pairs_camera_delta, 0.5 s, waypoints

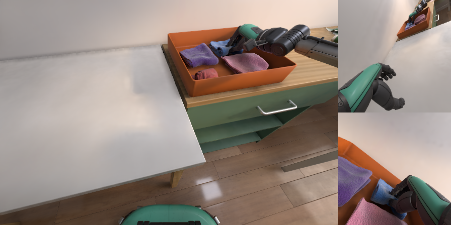R 274 -290 532, -14 5 99, -21 -98 2, 4, tips 16 35 125, 23 54 127, 1 53 126, -13 49 122, -28 49 109. L -471 -42 228, 9 49 87, -55 75 -37, 66, tips 15 -6 124, 21 -88 125, 4 -88 125, -12 -88 121, -27 -88 110. Base. Head 0 32. Camera 1089, 0 -60 -80

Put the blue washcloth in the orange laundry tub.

R: position x=-1 y=-1 z=-5 rotation rx=-10.2 ry=+2.2 rz=-1.7 grip=+57 thumb thumb_x=+0 thumb_y=-27 thumb_z=-1 index index_x=-3 index_y=+30 index_z=-2 middle middle_x=+3 middle_y=+30 middle_z=-2 ring ring_x=+0 ring_y=+33 ring_z=+0 little little_x=-1 little_y=+31 little_z=+1 | L: position x=+0 y=+0 z=+0 grip=-1 thumb thumb_x=+0 thumb_y=+0 thumb_z=+0 index index_x=+0 index_y=+0 index_z=+0 middle middle_x=+0 middle_y=+0 middle_z=+0 little little_x=-1 little_y=-1 little_z=+0 | base forward=+0 left=+0 turn_left=+0.0
